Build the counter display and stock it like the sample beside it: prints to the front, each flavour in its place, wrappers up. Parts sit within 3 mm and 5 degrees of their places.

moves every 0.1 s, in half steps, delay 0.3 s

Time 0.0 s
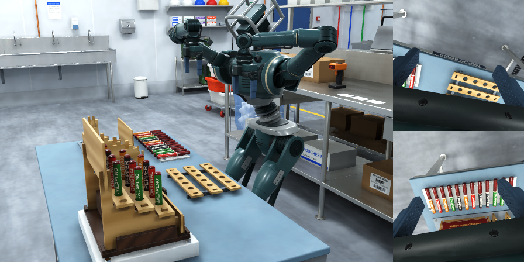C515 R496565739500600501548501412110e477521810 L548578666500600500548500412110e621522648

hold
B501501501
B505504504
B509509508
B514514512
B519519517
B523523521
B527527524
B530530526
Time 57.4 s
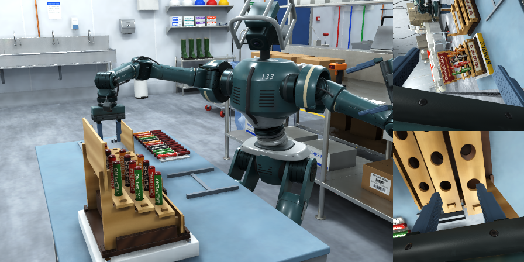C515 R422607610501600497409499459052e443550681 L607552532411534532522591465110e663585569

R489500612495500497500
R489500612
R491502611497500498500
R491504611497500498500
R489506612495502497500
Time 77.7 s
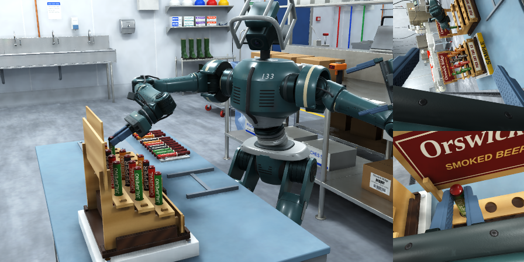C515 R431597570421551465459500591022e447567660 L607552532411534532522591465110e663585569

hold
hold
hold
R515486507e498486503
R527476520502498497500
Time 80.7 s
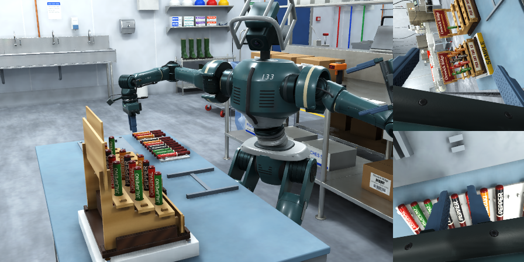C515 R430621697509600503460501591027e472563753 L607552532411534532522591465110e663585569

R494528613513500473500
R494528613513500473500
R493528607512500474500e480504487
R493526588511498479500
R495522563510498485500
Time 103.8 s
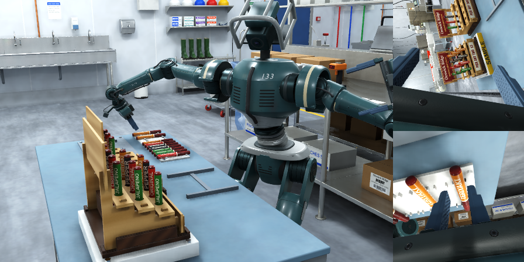C515 R424633752547586520460501592027e468558750 L607552532411534532522591465110e663585569

R500510500e500506500
R498522499e495512497
R498528499
R498526499
R500524500
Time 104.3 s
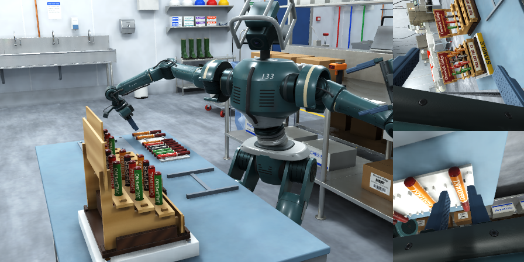C515 R424634752546586520460500591027e468559750 L607552532411534532522591465110e663585569

R500522500
R500514500
hold
hold
R500500500500500500487
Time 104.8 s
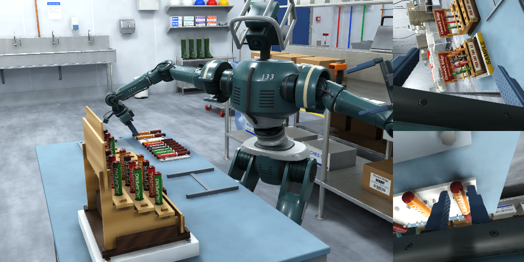C515 R424641752546586520459500591027e466561748 L607552532411534532522591465110e663585569

hold
hold
hold
hold
R500500500500500500496
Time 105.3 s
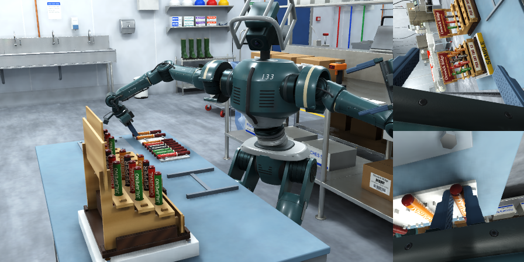C515 R424641752546586520459500591017e466561748 L607552532411534532522591465110e663585569

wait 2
R498480499501500503500
R498458492500500504500
R498440466494500513500
R496434436489500521500
R495436416487500527500e544488531
R495442404487502527500e533500523
R496448400487502527500
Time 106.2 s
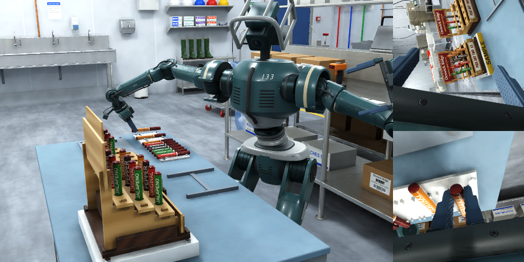C515 R423634749542589519459500591017e469559751 L607552533411534532522591465110e663585569

R494450399487500527500
R495452397486500529500
R496452395486500529500
R495454394486500529500e494514498
R495456394487498527500
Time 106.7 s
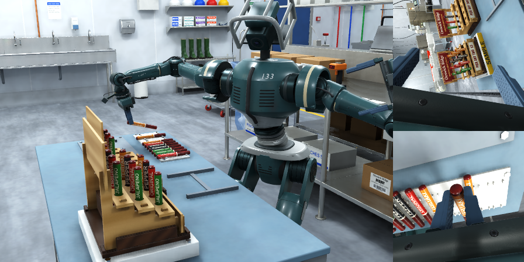C515 R422619725518598509460499591017e477557756 L607552533411534532522591465110e663585569

R492456395487498527500
R495456394486500529500
R496454392484500528500
R495456394486500529500
R493458393486500529500
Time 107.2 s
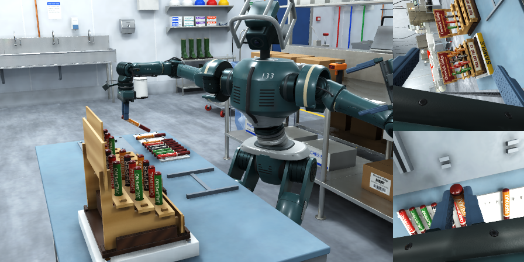C515 R420607697492600498459499591017e475559755 L607552532411534532522591465110e663585569

R494458391486500529500e448516452
R494456391487500527500
R494456391487500527500
R496458392486498529500
R496460392488498530500
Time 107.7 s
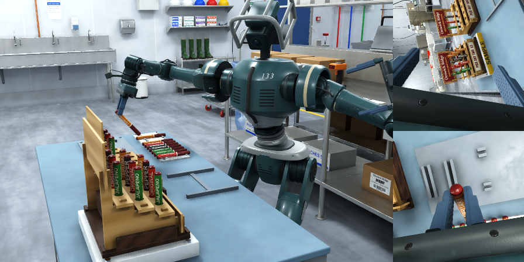C515 R419596669467593485459500591017e464561746 L607552532411534532522591465110e663585569

R494460391488500530500
R495462390486500529500
R495464390486500529500
R498466389486500529500e466504405
R498472389488500530500e476504401
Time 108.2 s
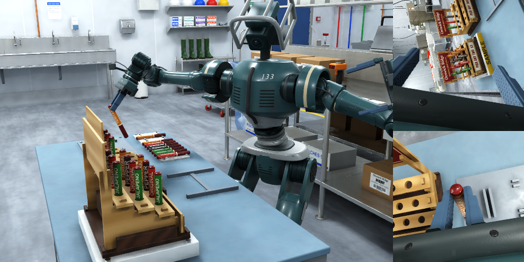C515 R417585641444579476459499591017e449565726 L607552533411534532522591465110e663585569

R497478394488500530500
R499496413489498524500
R499508440491498518500
R498510470
R499504490498500503500
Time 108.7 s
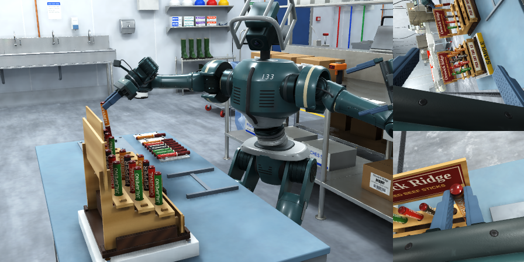C515 R416577612426558468459499591017e441567700 L607552532411534532522591465110e663585569

hold
hold
R499510502
R499520502
R499534502
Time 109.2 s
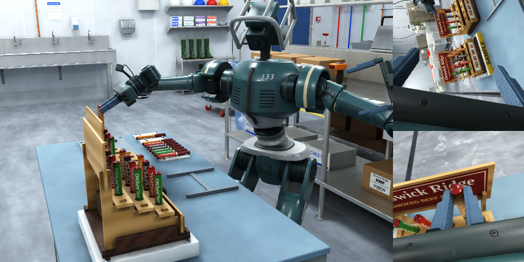C515 R416578604421551465459500591017e441569694 L607552532411534532522591465110e663585569

R500544500
R500552500
R500552500
R502546501
R502538501
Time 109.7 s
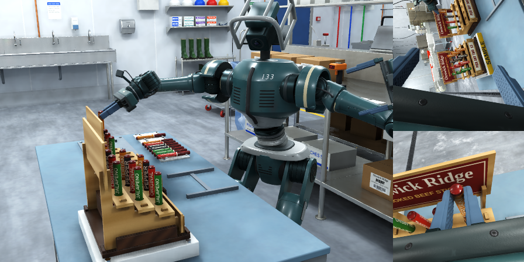C515 R416584604421551465459500591017e441571695 L607552532411534532522591465110e663585569

R500530500
R500522500
R500512500
R500504500
hold
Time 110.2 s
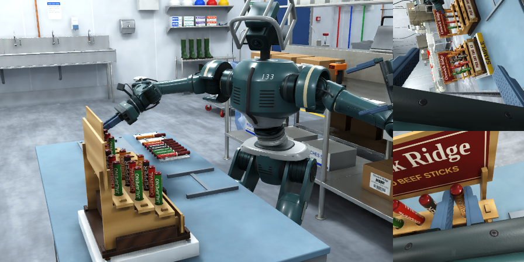C515 R416596604421551464459500591017e441575696 L607552532411534532522591465110e663585569

R500502500500500500500
hold
R500502500500500500510
hold
hold
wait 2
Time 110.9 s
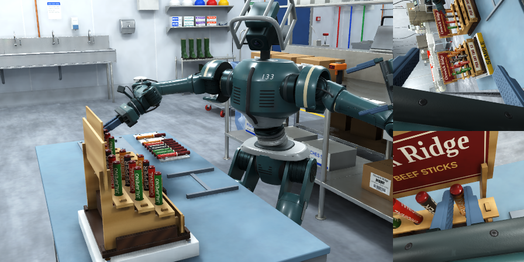C515 R416597604421550464459500591017e441576697 L607552532411534532522591465110e663585569

hold
hold
R513484506
R526474515
R534484532505500489500
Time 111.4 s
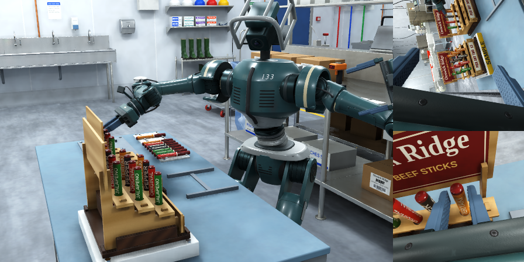C515 R416597604421551465459500591027e441576697 L607552532411534532522591465110e663585569

R533508548511502476500e500478529
R531522558515502469500e502478542
R533530564516500465500e507486545
R533536564517500463500
R530538564517500463500
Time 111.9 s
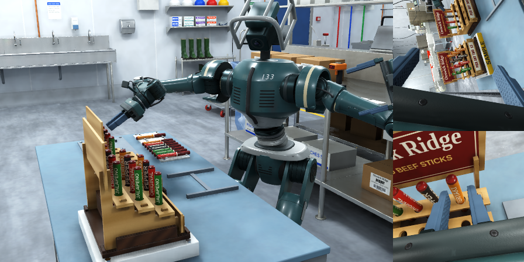C515 R422595610425558467459500591027e441573700 L607552532411534532522591465110e663585569

R531538563516500465500
R530534564516500465500
R530534564516500465500
R529536562516500465500
R531536563517500463500
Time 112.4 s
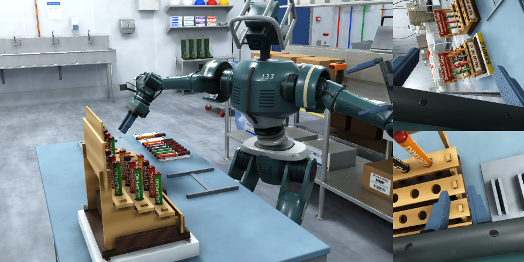C515 R430603627448582477459500591027e444571712 L607552532411534532522591465110e663585569

R530536564517500463500
R530534564516500465500
R528534563516500465500
R528534563517500466500
R528534563517500466500
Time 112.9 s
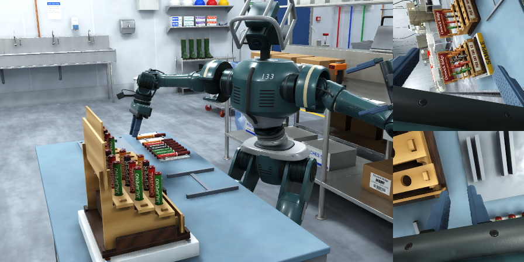C515 R438612643477597489459500591027e448568724 L607552532411534532522591465110e663585569

R529534562516500465500
R531534563516500465500
R529534562516500465500
R526532562517500466500
R528534561517500466500
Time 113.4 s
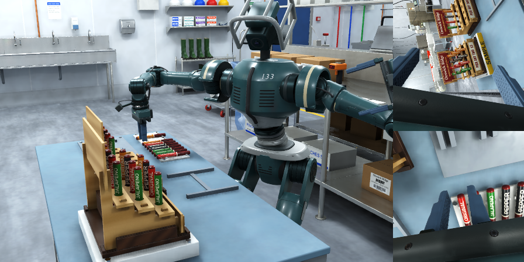C515 R446621660508600503459500591027e453565733 L607552532411534532522591465110e663585569

R527534558514500467500
R521530545513500473500
R514524530510500480500
R507514514505500489500
hold
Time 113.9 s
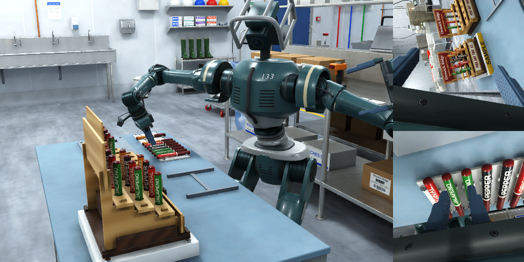C515 R454630676538591517459500591027e456564737 L607552532411534532522591465110e663585569

hold
hold
R500512500
R500522500
R500528500
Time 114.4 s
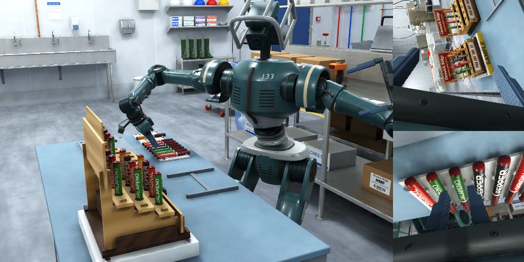C515 R456633680547586521459500591027e455564736 L607552532411534532522591465110e663585569

R500526500
R500526500
R500522500
R500514500
R500504500
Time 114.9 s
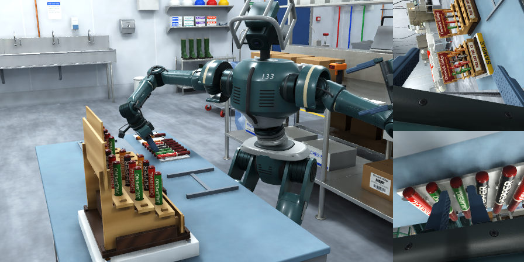C515 R456639680546586521459500591027e455565735 L607552532411534532522591465110e663585569

hold
hold
R500500500502500501487
hold
hold
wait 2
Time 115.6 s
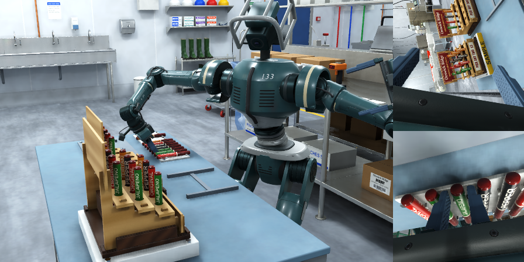C515 R456641680546586521459500591022e454566734 L607552532411534532522591465110e663585569

R500500500500500500496
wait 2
R499478497499500502500
R498454492496502507500
R493436470491502518500
R493430445487500527500
R489432424484498535500
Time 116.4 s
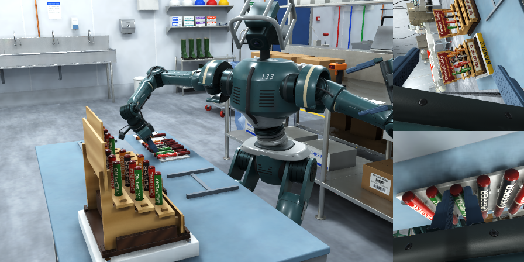C515 R456638679545587521459499591017e454566735 L607552532411534532522591465110e663585569

R489436414483500537500
R488440409483500537500
R489444407484500535500
R488446404484500535500e466514435 Le502500501
R488446404483500537500
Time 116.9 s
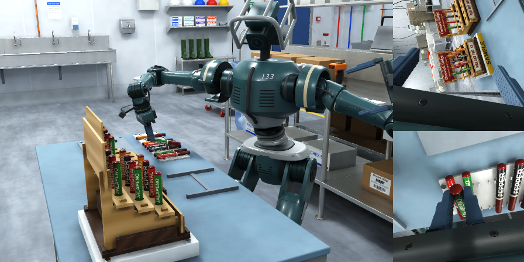C515 R453621663519598509460500592017e454565734 L607552532411534532522591465110e663585569

R486444403482500539500
R489448403483500537500
R487448401483500537500
R487448401483498537500
R487450401483498537500
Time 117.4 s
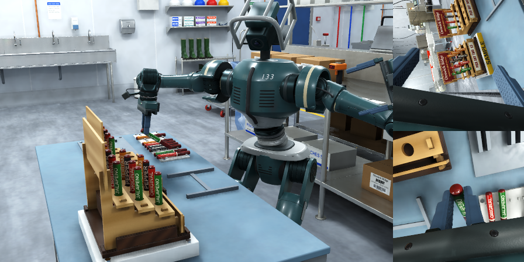C515 R449607638486599494460499592017e445569716 L607552532411534532522591465110e663584569

R489450400483500537500e494480406
R490450398482500539500e500470412
R490450398482500539500e506470413
R490454398483498537500
R490458398483498537500
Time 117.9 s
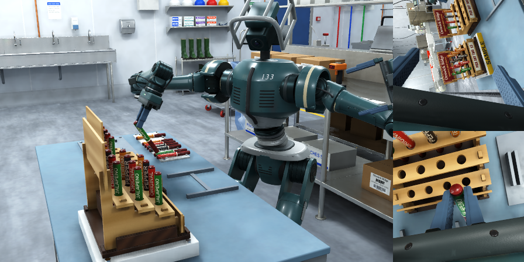C515 R446594612454587481460499591017e441568691 L607552532411534532522591465110e663585569

R491464396483498537500e522472421
R491472399482500536500e526468426
R493490419485500531500e522476443
R495508445490498522500e518482461
R496514473494498513500e509490482
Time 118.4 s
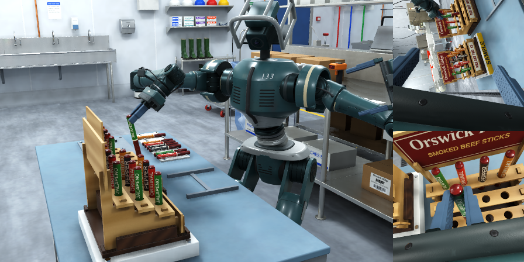C515 R444583585429563469459499591017e444561668 L607552532411534532522591465110e663585569

R498508492
hold
hold
hold
hold
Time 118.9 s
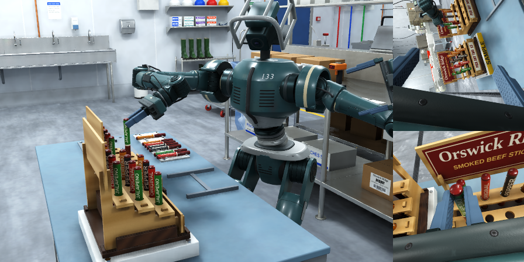C515 R443583575421550465459499591017e448557659 L607552532411534532522591465110e663584569

R497508501
R497520501
R497534501
R499544502
R500552500501500498500
R500554500
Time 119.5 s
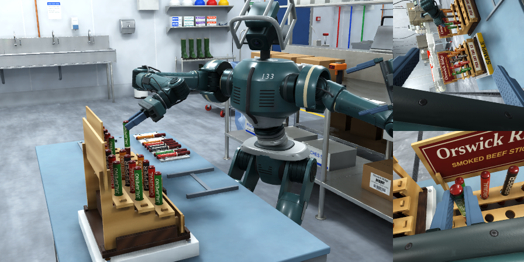C515 R442586575421550465459499591017e447558659 L607552532411534532522591465110e663584569

R500548500
R500538500
R500530500
R500522500
R500512500
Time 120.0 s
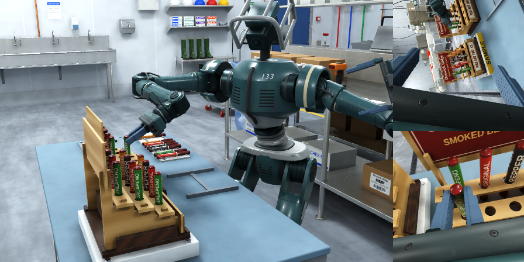C515 R442599575421551465459499591017e447564659 L607552532411534532522591465110e663584569

hold
hold
R500500500500500500510
hold
hold
hold
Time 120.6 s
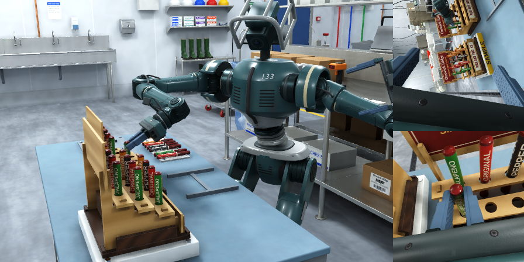C515 R442603575421551465459499591017e447566659 L607552532411534532522591465110e663584569

R500500500
hold
hold
hold
R515486507e502476497 Le500500500
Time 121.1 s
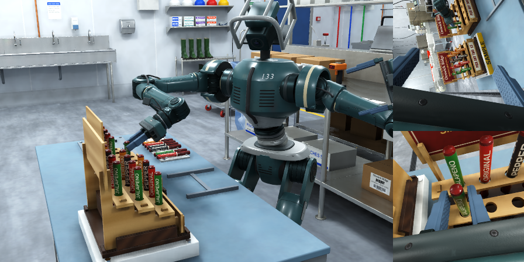C515 R442603575422551465459499591027e447566659 L607552532411534532522591465110e663584569

R527476517e502462497
R526484548505500489500e491470525
R513506580511502476500e476484563
R503520599514502467500
R500524607516500465500
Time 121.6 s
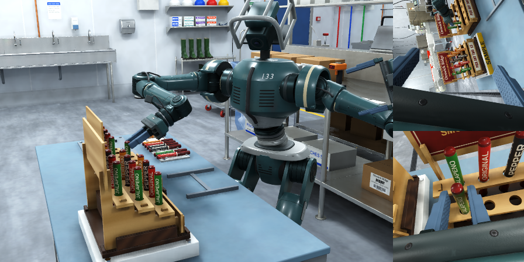C515 R445600577421551465459499591027e447562659 L607551532411534532522591465110e663584569

R500530610516500465500
R498532610516500465500
R497530608517500463500
R499530609517500463500
R499532609516500465500
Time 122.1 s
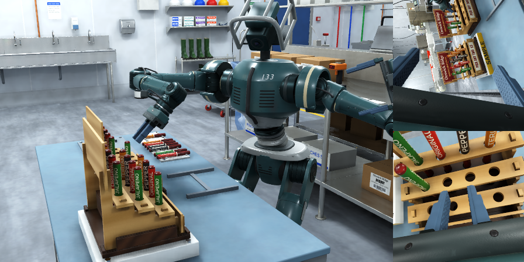C515 R447604601438573472459500591027e441561680 L607552532411534532522591465110e663584569

R498532610516500465500
R497530608516500465500
R497528608517500466500
R497528608517500466500
R497528608516502465500
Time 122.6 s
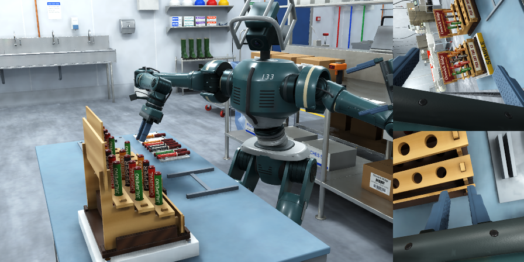C515 R446612630465592484459500591027e443564710 L607552532411534532522591465110e663585569

R497528608516502465500
R497530608517500466500
R497528608517500466500
R497528608516500465500
R497528608516500465500
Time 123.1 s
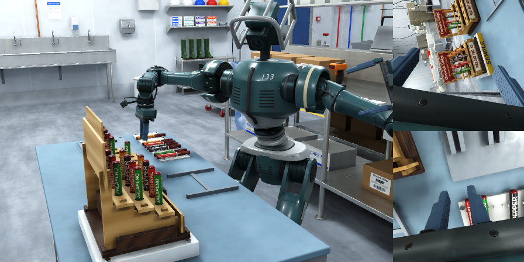C515 R446620658495600497460501592027e454566734 L607552533411534532522591465110e663585569

R497530608517500466500
R497530605517500466500e521500523
R497530600516500468500e515502514
R497528582513500473500
R498524558510500480500
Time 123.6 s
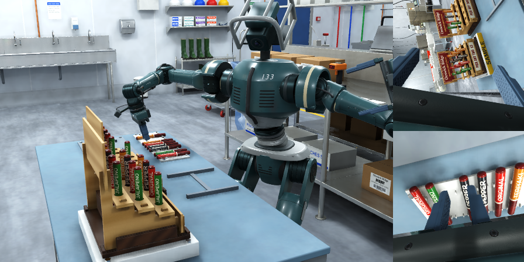C515 R445627686526596511460500592027e464564746 L607552532411534532522591465110e663585569

R499514531505500489500
hold
hold
hold
hold
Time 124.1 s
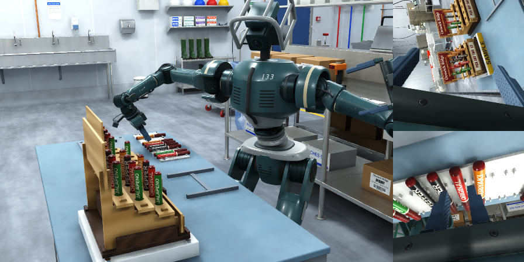C515 R445633704547586520461500592027e466564748 L607552532411534532522591465110e663585569

hold
R499500497
hold
R498500499
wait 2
R500512500502498501500
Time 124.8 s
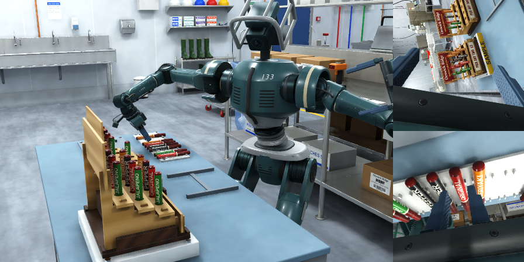C515 R445633704547586520460500592027e466564748 L607552532411534532522591465110e663585569

R500522500
R500528500
R500526500
R500524500
R499522502
hold
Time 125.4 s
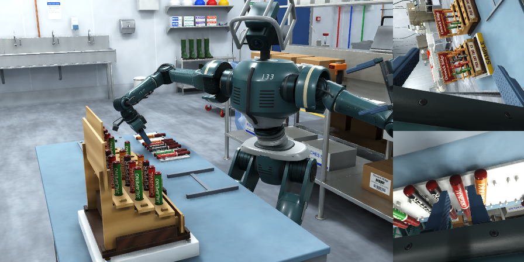C515 R445638704546586521460500591027e465564747 L607552532411534532522591465110e663585569

R500504500
hold
hold
R500500500500500500487
hold
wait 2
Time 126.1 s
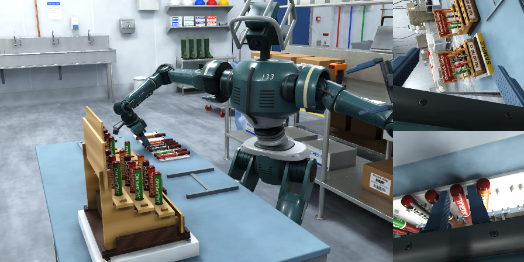C515 R445641704546586521460499592027e464564746 L607552532411534532522591465110e663585569

hold
R500500500500500500496
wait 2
R499480497499500502500
R500458493498500503500
R498440470493500515500
R495434445488500526500e514508516
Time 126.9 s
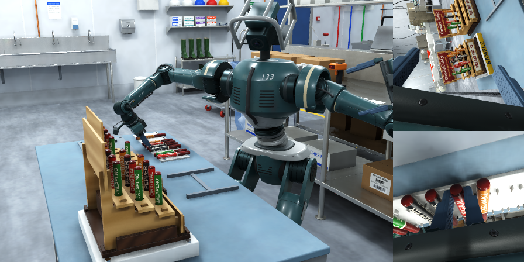C515 R445641704546586521460499592017e464564746 L607552532411534532522591465110e663585569

R494434425487500532500
R494440413486500533500
R494446406486500533500
R494446403484500532500
R494448403484500532500
